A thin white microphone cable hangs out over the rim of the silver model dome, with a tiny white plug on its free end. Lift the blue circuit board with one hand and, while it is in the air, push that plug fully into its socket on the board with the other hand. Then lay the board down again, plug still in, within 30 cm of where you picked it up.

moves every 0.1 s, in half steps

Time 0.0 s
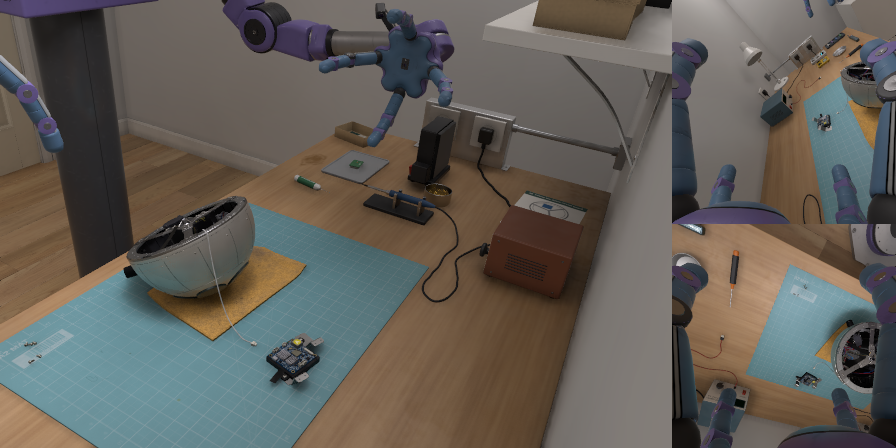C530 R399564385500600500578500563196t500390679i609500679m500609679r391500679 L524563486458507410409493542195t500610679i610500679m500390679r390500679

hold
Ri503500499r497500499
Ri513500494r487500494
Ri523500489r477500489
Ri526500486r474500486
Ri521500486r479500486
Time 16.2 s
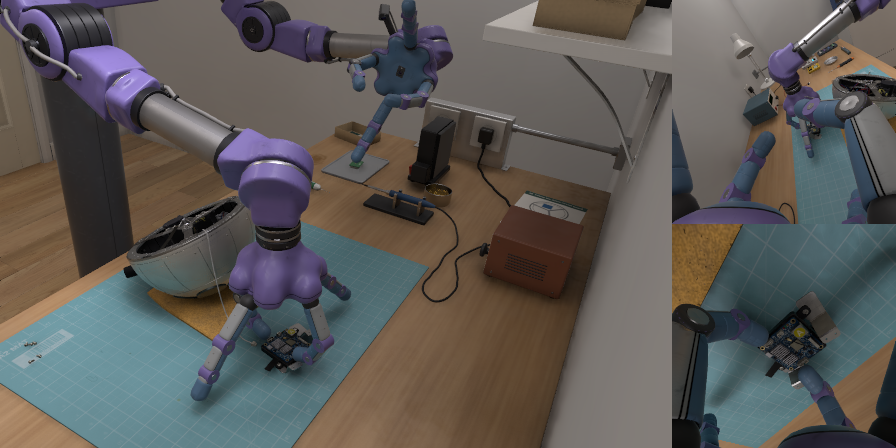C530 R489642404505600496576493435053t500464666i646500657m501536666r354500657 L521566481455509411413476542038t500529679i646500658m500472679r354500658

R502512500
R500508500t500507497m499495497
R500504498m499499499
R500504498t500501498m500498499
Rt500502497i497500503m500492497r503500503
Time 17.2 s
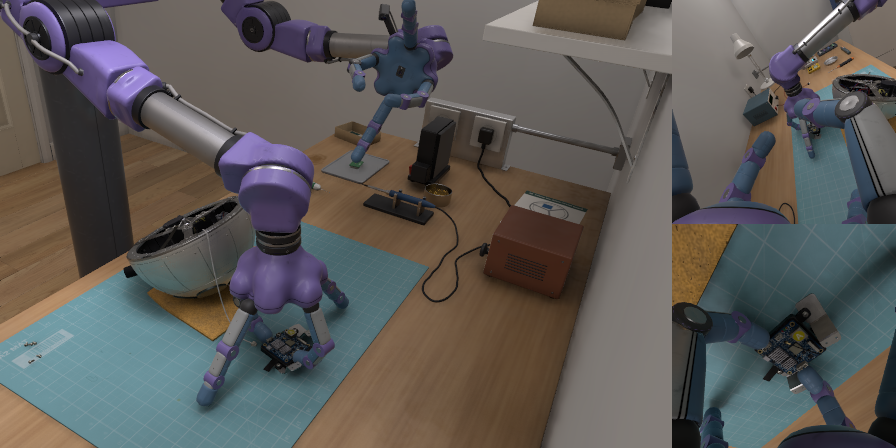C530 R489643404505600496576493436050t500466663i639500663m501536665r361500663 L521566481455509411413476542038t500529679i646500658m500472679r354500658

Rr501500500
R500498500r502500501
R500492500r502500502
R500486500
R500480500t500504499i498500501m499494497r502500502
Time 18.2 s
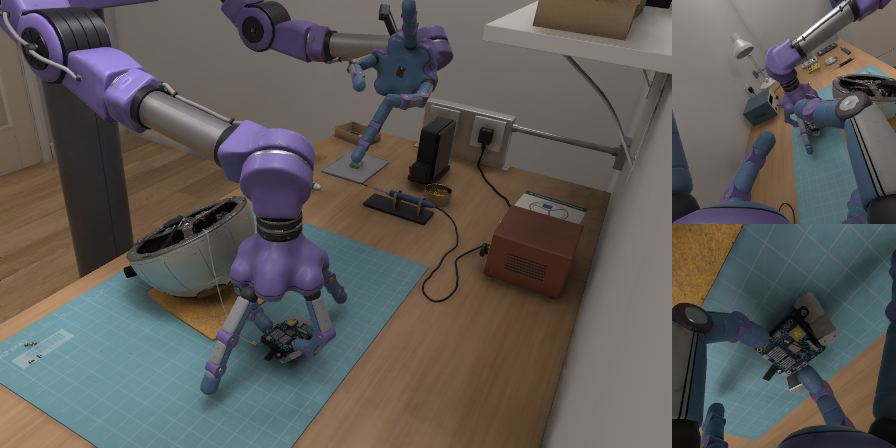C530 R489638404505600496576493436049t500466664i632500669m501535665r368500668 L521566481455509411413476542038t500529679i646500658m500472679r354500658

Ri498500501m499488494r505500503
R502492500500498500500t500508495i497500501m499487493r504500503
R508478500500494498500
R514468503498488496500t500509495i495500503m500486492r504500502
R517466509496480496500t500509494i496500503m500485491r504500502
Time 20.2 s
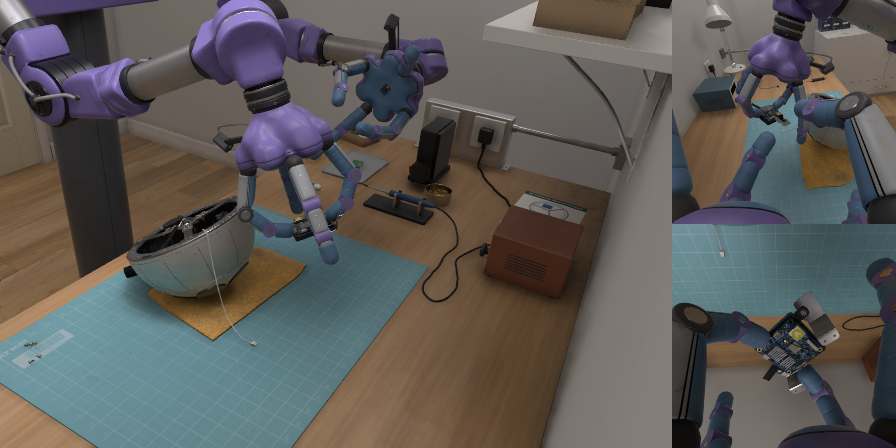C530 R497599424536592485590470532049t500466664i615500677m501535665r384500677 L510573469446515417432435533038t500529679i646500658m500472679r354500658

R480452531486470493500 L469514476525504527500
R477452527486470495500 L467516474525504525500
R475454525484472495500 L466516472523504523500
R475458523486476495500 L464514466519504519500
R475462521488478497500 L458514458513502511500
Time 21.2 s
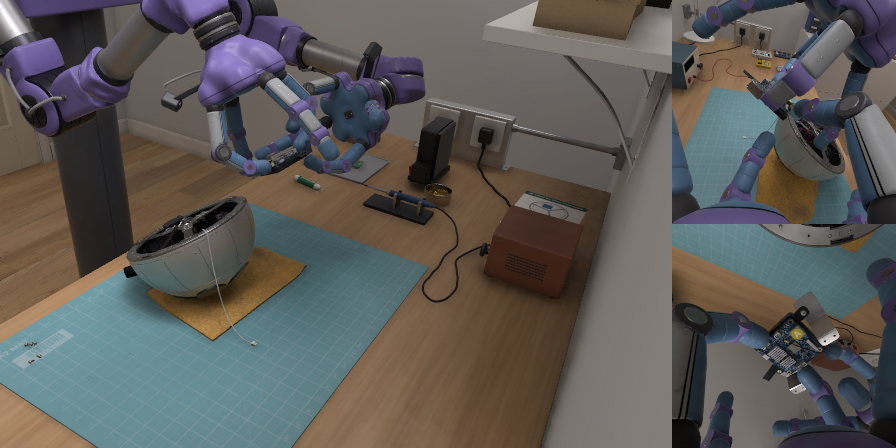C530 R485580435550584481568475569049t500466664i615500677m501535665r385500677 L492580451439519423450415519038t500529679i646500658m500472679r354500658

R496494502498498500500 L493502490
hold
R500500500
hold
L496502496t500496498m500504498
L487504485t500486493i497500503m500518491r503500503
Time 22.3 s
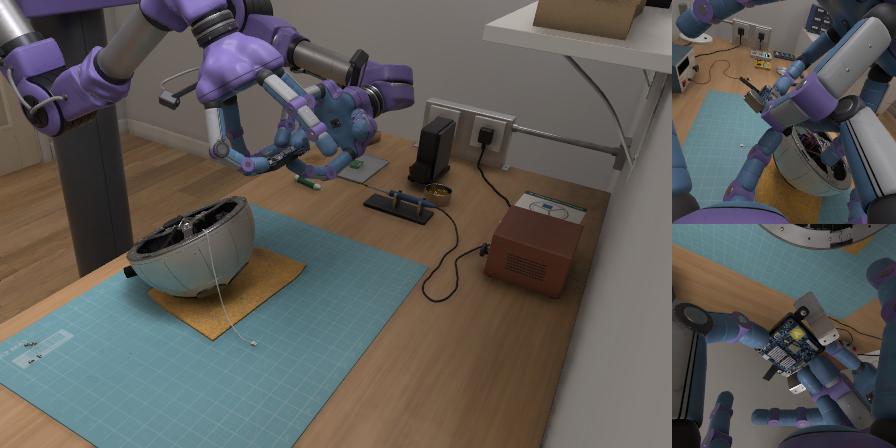C530 R485580435550584480567476570049t500466664i615500677m501535665r385500677 L487582444439519423450415519018t500520676i644500659m500483675r356500659

L487504485t500504503i502500499m500492504r498500499
L489504487m500486507
L491502488t500510506m500484508
L496502494t500504502m500494503
Lt500501500m500500501
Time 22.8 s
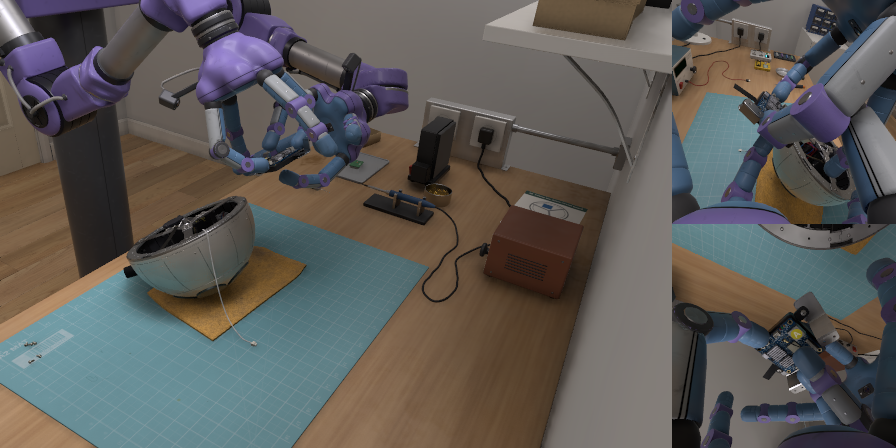C530 R485580435550584480567476570049t500466665i615500677m501534665r385500677 L484583441439519423450415519033t500526679i646500658m500473680r354500658

L500500500m500502499
Lt500494499m500507499
Lt500495500
Lt500495500m500505500
Lt500495500m500505500
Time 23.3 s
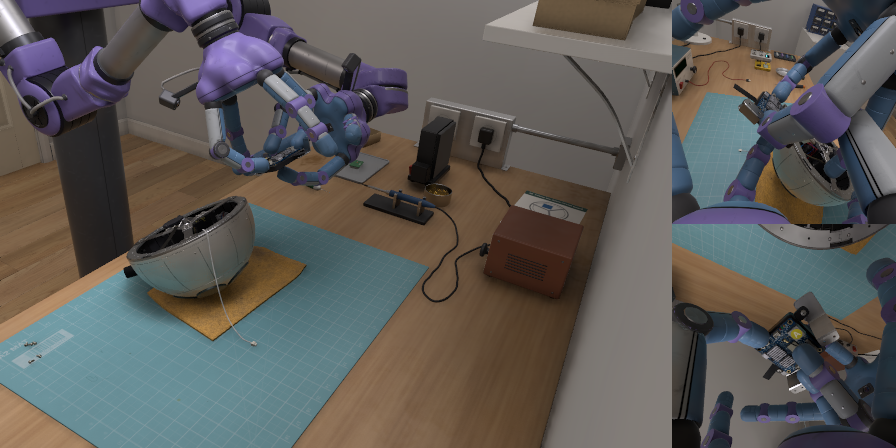C530 R485580435550584480567476570049t500466665i615500677m501534665r385500677 L484583441439519423450415519021t500520679i646500658m500480679r354500658

Lt500495500m500505500
Lt500495500m500506500
Lt500495500m500506500
Lt500500499m500506500
Lt500501499
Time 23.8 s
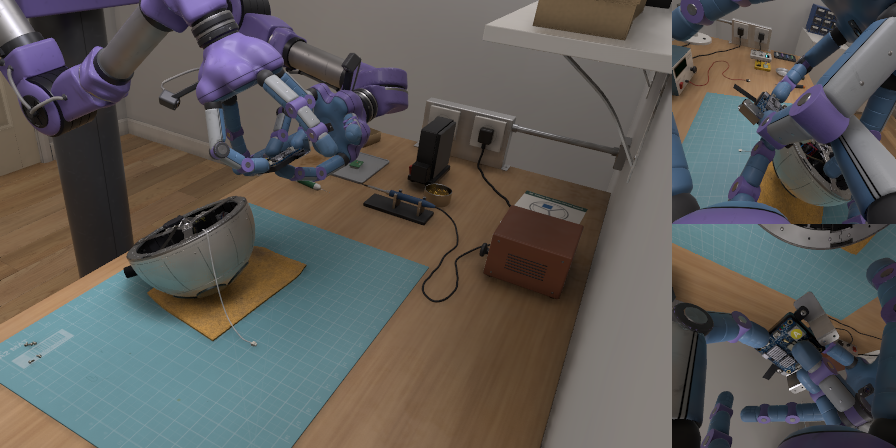C530 R485580435550584480567476570049t500466665i615500677m501534665r385500677 L484583441439519423450415519009t500515679i646500658m500486680r354500658

Lt500487493i497500502m500518489r503500502
Lt500474485i494500505m500532475r506500505
Lt500467476i492500506m500542462r508500506
Lt500469477i492500506r508500506
Li492500506r508500506
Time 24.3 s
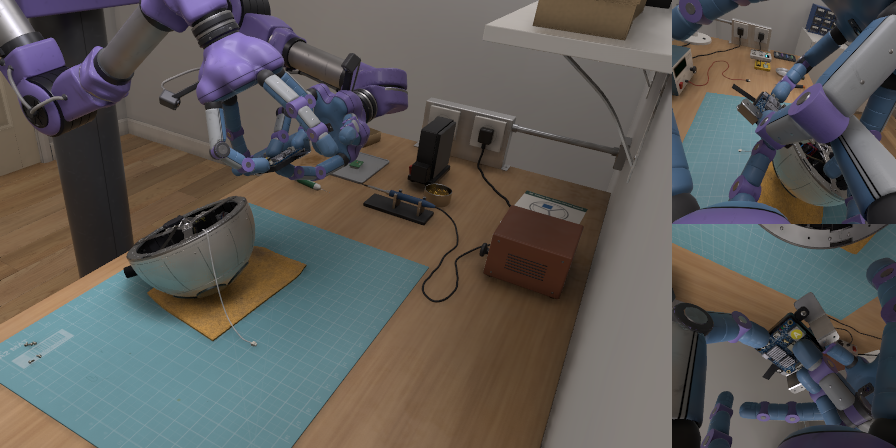C530 R485580435550584480567476570049t500466665i615500677m500534665r385500677 L484583441439519423450415519004t500512678i638500664m501489679r362500664

Lt500470478i492500505m499542463r508500505
Li492500505r508500505
Li492500505r508500505
Li492500505r508500505
Li491500505r509500505
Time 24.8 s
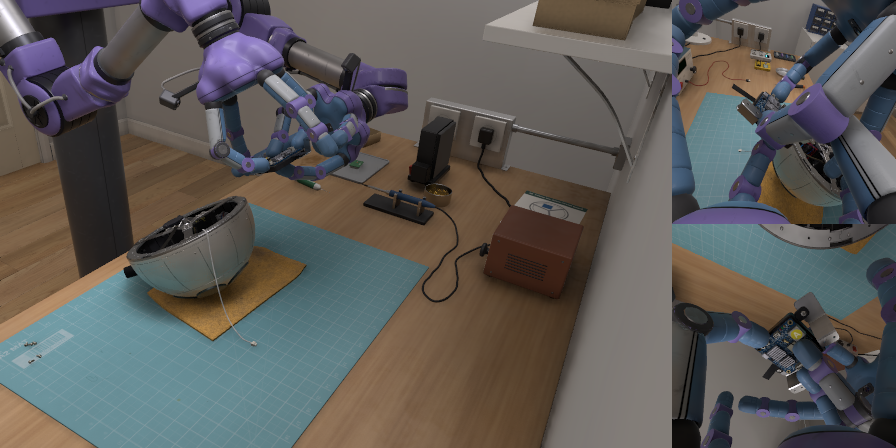C530 R485580435550584480567476570049t500466665i615500677m500534665r385500677 L484583441439519423450416519004t500512678i626500672m500489679r374500672

Li491500504r509500504
Li493500504r507500504
Rt500509495m500485491
Rt500503498m500495497
Rt500499502m500501502
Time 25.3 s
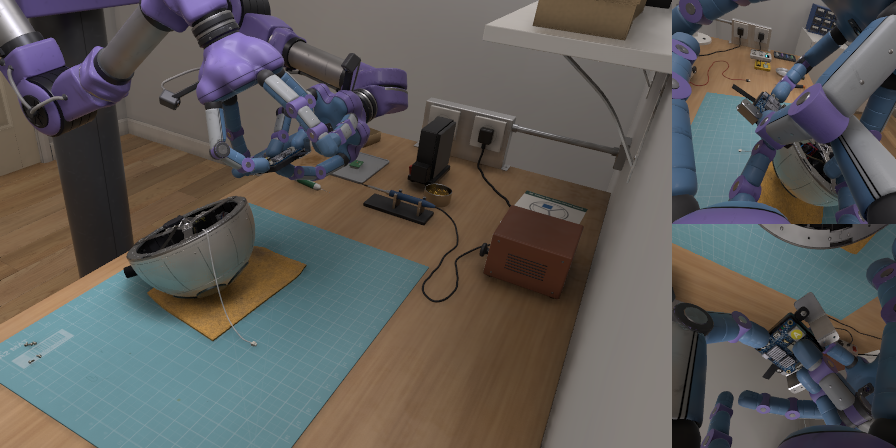C530 R485580435550584480567476570049t500466665i615500677m500535665r385500677 L484583441439519423450416519004t500512678i616500677m500489679r384500677

Rt500498503m500503504
Rt500498503
Rt500499501i506500498m500501501r494500497
Ri518500491r483500491
R496494502i520500489m500501500r480500488
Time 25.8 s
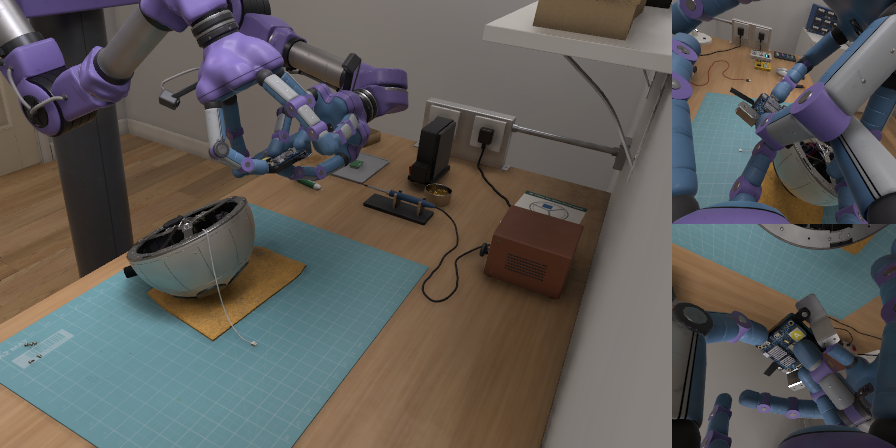C530 R485580435550584480567476570054t500464668i621500675m500537668r378500674 L484583441439519423450415519004t500512678i616500677m499489679r383500677

R492486504i514500492r482500489
R486480507t500498501i513500492 L500500498498500498500
R484476507i513500492 Lm500543462r504498502
R484476507i518501486r499500499
R486474507i509500492r497500497
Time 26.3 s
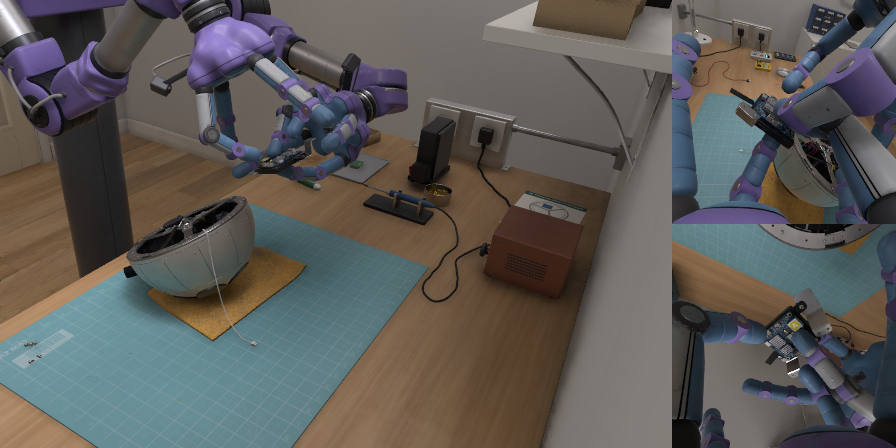C530 R482575437550584480567476570056t500462669i639500663m500538669r360500663 L484583441439519423450416519004t500512678i616500677m499489679r383500677

R488476505i506500495r495500496
R490480505r497500497
R494490502i501500499r495500496
Rr495500496
R500500500i501500499r495500496
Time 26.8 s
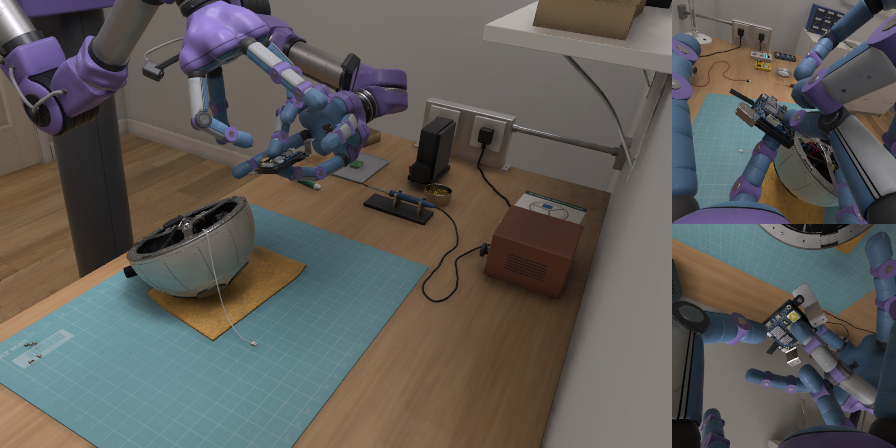C530 R479571438550584480567476570057t500462669i643500660m500538669r358500661 L484583441439519423449416519004t500512678i616500677m499489679r383500677

Ri504500496r496500496
R498498496t500502498i504500497m500494494
R489492483494500502500t500512494m500488494
R480484463486500505500t500512495m500489496
R479486439480498507500m500490499
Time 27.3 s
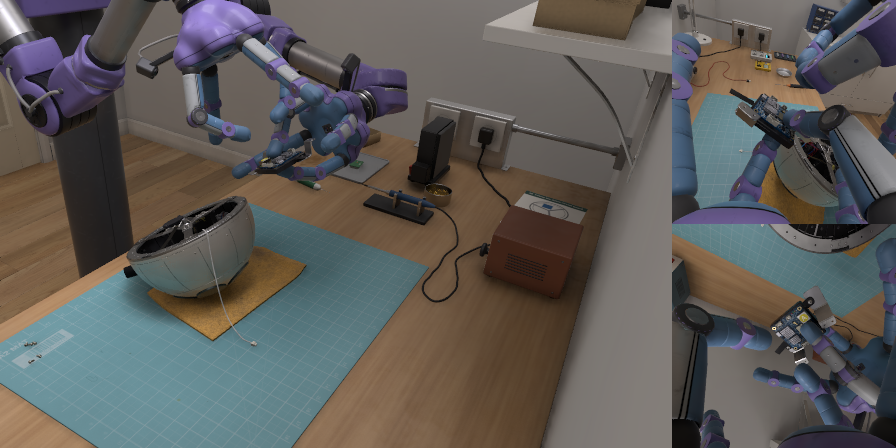C530 R477569434549584476568481571037t500472664i645500658m500528663r358500661 L484583441439519423449416519004t500512678i616500677m499489679r383500677

R487492417477496511500
R503506406477494515500t500502500m500494500 L500500500
R519518405479490517500t500502500m500495500 Lt500471479m502543462r501500500
R529532410483486519500t500506500
R538546418487484521500t500506497i498500502m500493495r497500497
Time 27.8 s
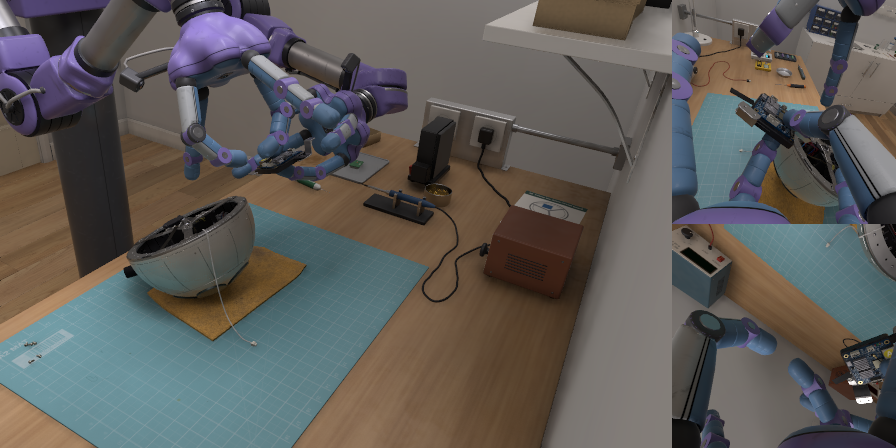C530 R479572409539585465562504578023t500477663i646500657m500520664r358500661 L484583441439519423449416519004t500512678i616500677m500489679r384500677

R540562430493484522500t500504499i500500501m500499499r496500496
R541572440499482522500t500501500r497500497
R535582452503482522500r497500497
R530592464507480522500i501500499r497500497 L500498500
R523600479509480522500r497500497 L496492500496500494500
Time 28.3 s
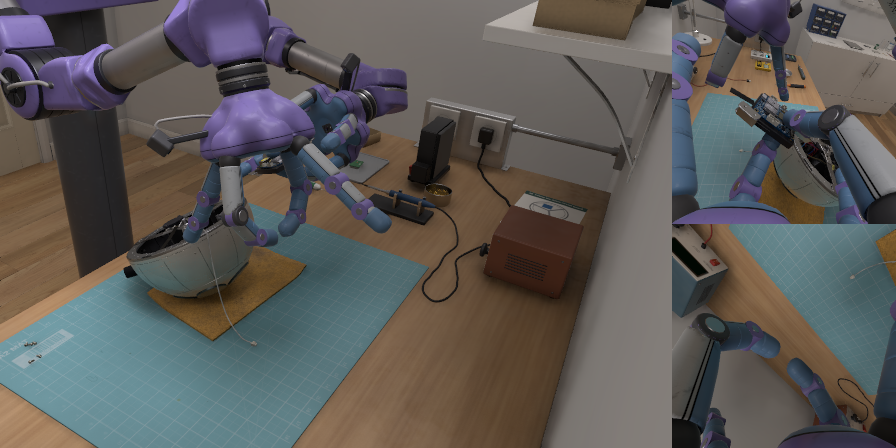C530 R489592394525592471546515588018t500481662i644500659m500518662r361500663 L484583441439519423449416519004t500512678i616500677m500489679r384500677

R514602491511480519500r493500494 L494488498493500490500
R504602506515482519500 L494490498496500492500
R495602512517482519500r492500493
R487596521517484517500r497500497
R481586525515486515500
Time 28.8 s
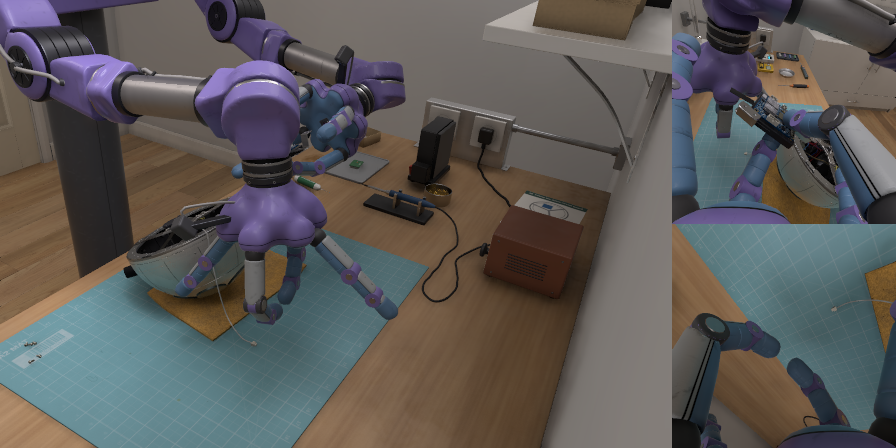C530 R488619396511599488528509596018t500481662i644500659m500518662r354500657 L483581441440520422445419521004t500512678i616500677m500489679r384500677

R479574527513488513500
R477562525513490511500
R475552523511492509500
R479542521508496508500
R483534519506498504500
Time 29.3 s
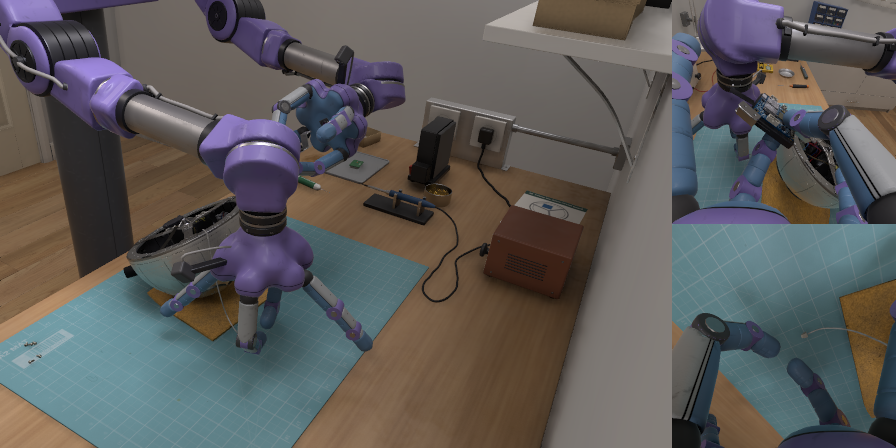C530 R482635403501600499519501598018t500481662i644500659m500518662r354500657 L483581441440520423445419521004t500512678i616500677m500489679r384500677

R487524517
R490512509
hold
hold
R494510506500502500500
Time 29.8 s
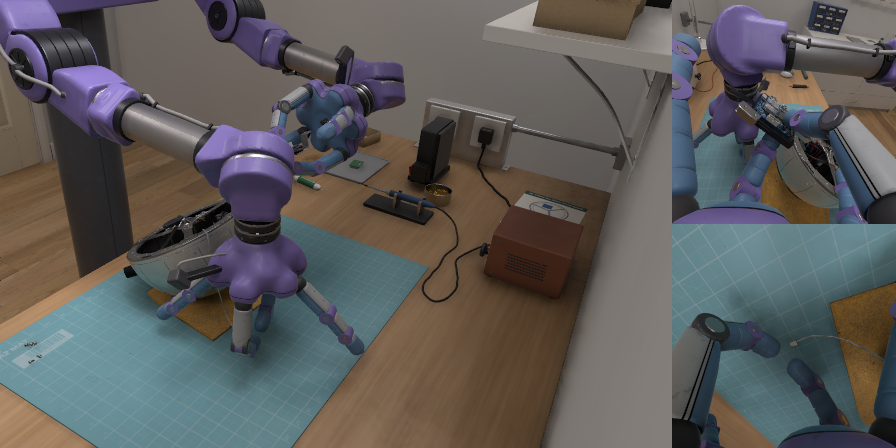C530 R480638405500600500519500598018t500481662i644500659m500518662r354500657 L483581441440520423445419521004t500512678i616500677m500489679r384500677

R489516513500506500500
R487518513500508500500
R492514508500506500500
R496516506
R498516504 Lm502543461r501500500
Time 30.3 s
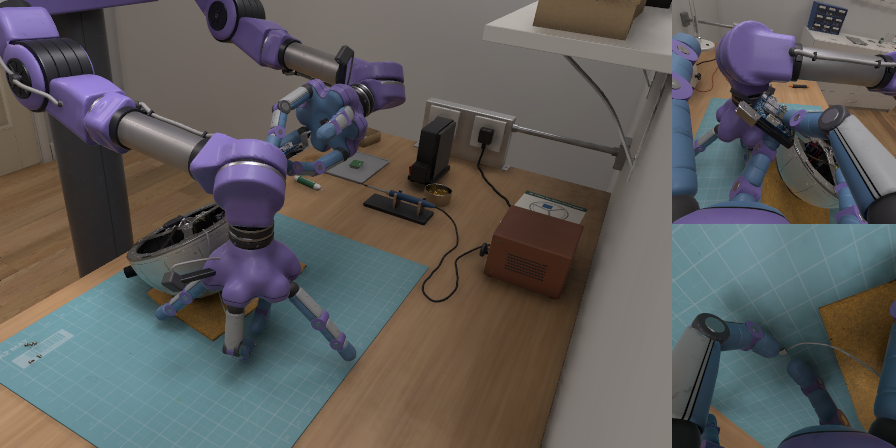C530 R478643407500600500523500597018t500481662i644500659m500518662r354500657 L483581441440520423445419522004t500512678i616500677m500489679r384500677

R498512500
R500506500
R500504500
hold
hold
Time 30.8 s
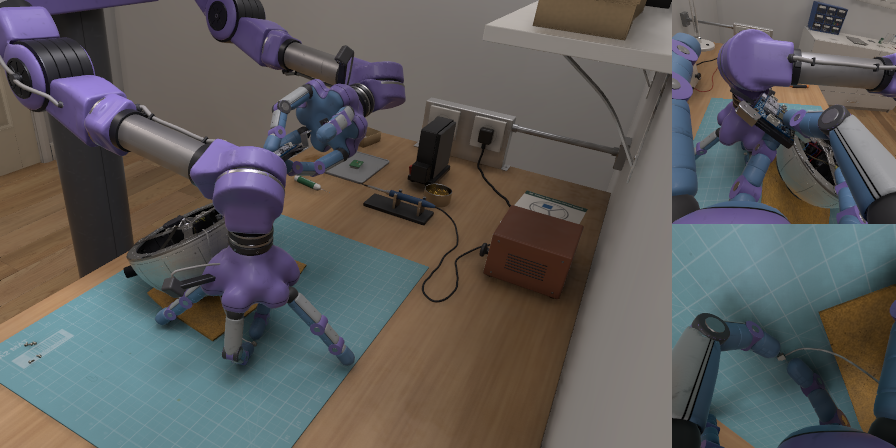C530 R478645407500600500523500597018t500481662i644500659m500518662r354500657 L483581441440520423445419521004t500512678i616500677m500489679r385500677

hold
hold
R500502500
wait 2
R500500500
R502498502t500504501m500496501
R502496502
Rt500505500m500495500
Rt500505500m500494500
Rt500505500m500494500
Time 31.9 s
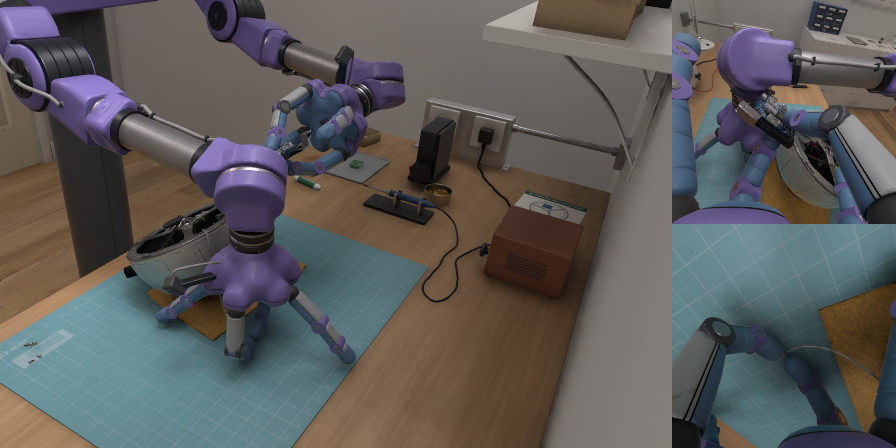C530 R478644408500600500523500597007t500487663i644500659m500513663r354500657 L483581441440520423445419521004t500512678i616500677m500489679r385500677

Rt500505500m500495500
Rt500505500m500495500
Rt500501499m500497498r501500501
Rt500502497i499500501m500494495r505500505
Rt500503496i494500505m499494494r507500506
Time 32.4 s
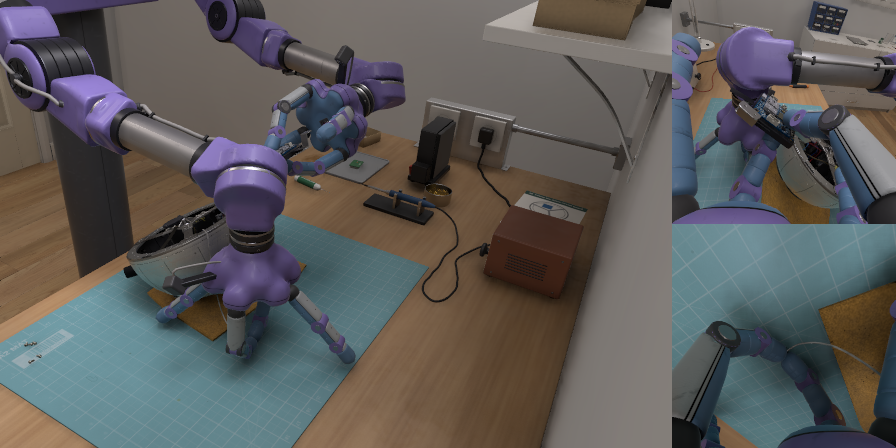C530 R478644407500600500523500597000t500490663i644500659m501509663r355500658 L483581441440520423445419521004t500512678i616500677m500489679r385500677

Rt500504497i492500506m499494496r508500506
Ri492500506r508500506
Ri492500506r508500506
R500496498t500505496i492500505m499493495r508500505
R504486494i492500505r508500505
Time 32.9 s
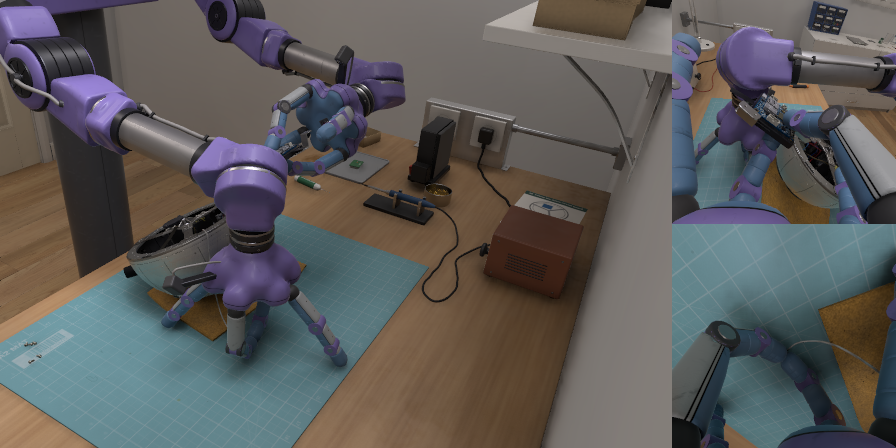C530 R478644407500600500523500597000t500490663i634500667m500509663r367500667 L483581441440520423445419521004t500512678i616500677m500489679r385500677

R503474486502502498500i492500505r508500505
R498462472504506496500i492500505r508500505
R490454456506512494500i492500505r509500505
R479448443509520489500
R469448438515524485500i496500502r506500503
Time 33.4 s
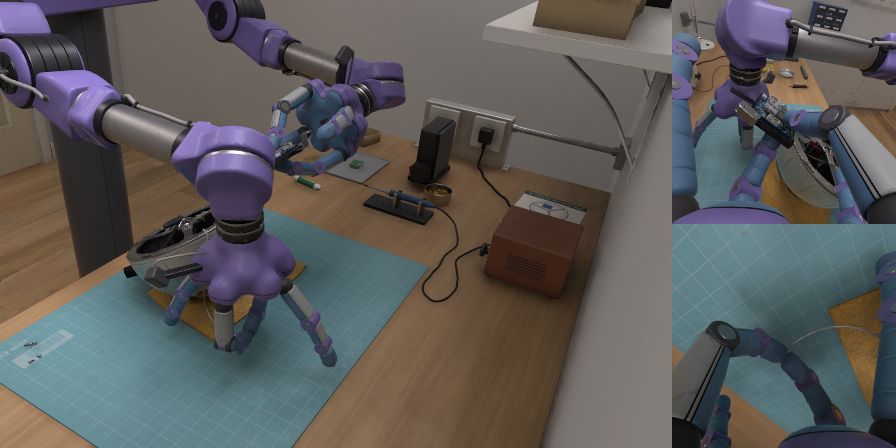C530 R476633399505600504532495595000t500490663i622500675m500509663r379500675 L483581441440520423445419521004t500512678i616500677m500489679r385500677

R458448436517526483500 Lt499471480m502544460
R457448442519526483500r504500501
R457448452521526483500i498500500
R460452462521524485500
R464456472523524485500i497500501
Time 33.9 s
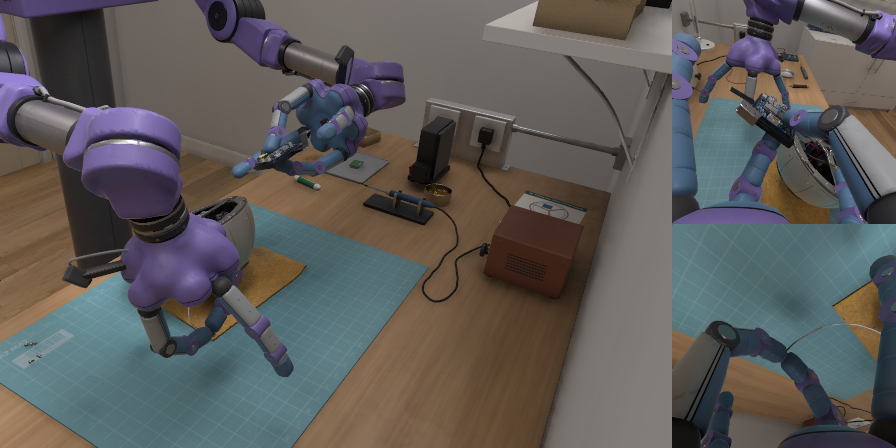C530 R466619385523596517551473582000t500490663i617500676m500509663r385500677 L483581441440520422445419521004t500512678i616500677m500489678r385500677

R469456484525524485500
R472458494527522485500
R476462503527520485500
R483464513529518484500
R487468521531518486500
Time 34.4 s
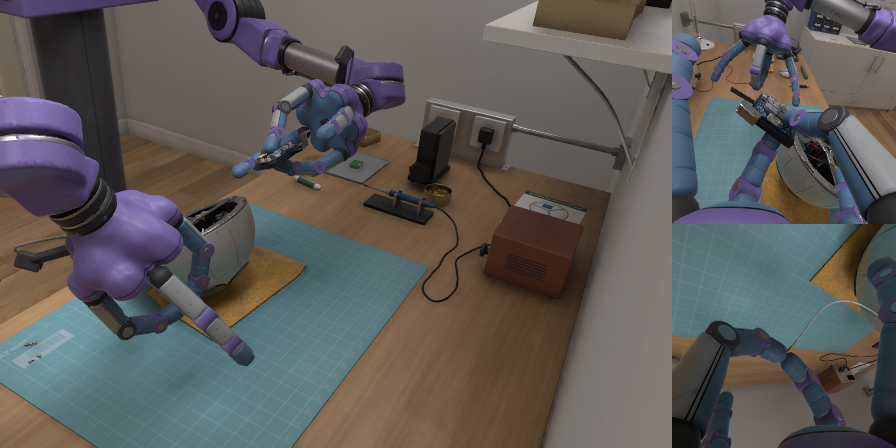C530 R460608385540586532560449561000t500490663i616500677m500509663r385500677 L483581441440520423445419521004t500512678i616500677m500489678r385500677

R494470528533516488500
R498472534533514488500
R500474538534514490500
R504474542536514490500
R506476544536512492500
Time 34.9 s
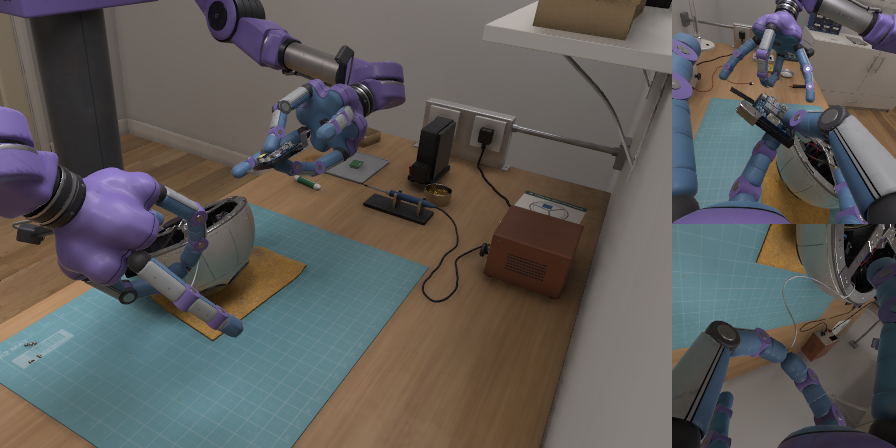C530 R460599394554569548562429534000t500490663i616500677m500509663r385500677 L483581441440520423445419522004t500512678i616500677m500489678r385500677

R508478546536510492500
R510478546536510492500
R510478546538510492500
R510478546538508494500
R510480546536508496500
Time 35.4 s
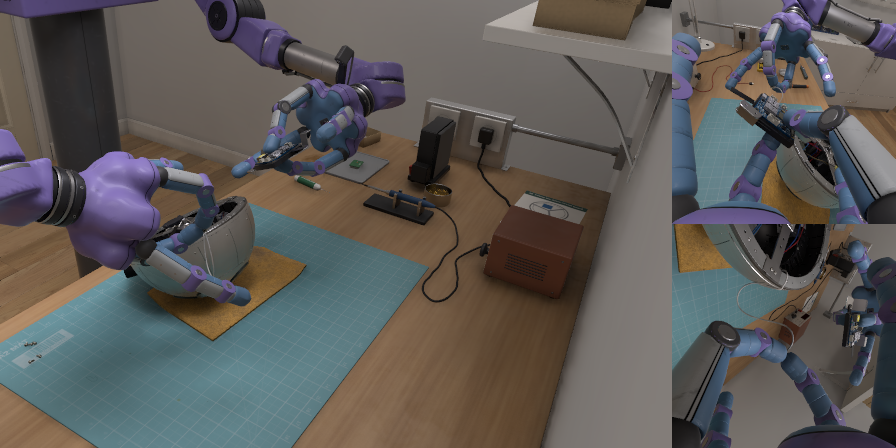C530 R462592407562548562559419502000t500490663i616500677m500509663r385500677 L483581441440520423445419522004t500512678i616500677m500489678r385500677

R512478545536508496500
R512478543538506494500
R512478541538506496500
R512478539536506496500
R512478537536506496500
